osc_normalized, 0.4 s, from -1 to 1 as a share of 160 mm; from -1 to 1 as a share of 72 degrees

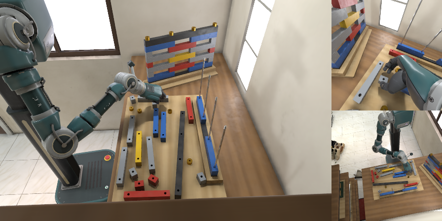R 479 -15 74, 4 40 -91, 100 -9 1, 33, tips 15 23 124, 24 71 126, 6 70 125, -10 40 66, -21 39 60. Base. Camera 417 -797 743, 11 71 -70, 99 -17 -2

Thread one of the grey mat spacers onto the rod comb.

[0.003, 0.005, -0.048, 0.000, 0.000, 0.000, 0.31, 0.000, 0.000, 0.000, 0.000, 0.000, 0.000, 0.000, 0.000, 0.000, 0.000, 0.000, 0.000, 0.000, 0.000, 0.000, 0.000, 0.000, 0.000]
